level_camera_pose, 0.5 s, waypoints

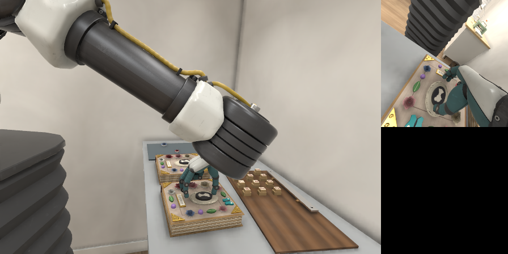R 48 333 557, 0 100 0, -99 0 -17, 72, tips 15 3 124, 24 90 125, 7 90 125, -10 40 66, -22 39 60. Base. Camera 398, 1 23 97, 100 -5 0
R512583389500600500401500483072t500500500i500500500m500500500r500500500l500500500 B500500500

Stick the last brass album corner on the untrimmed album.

R519571396500600500400500496070t500502500i500499500m500500499
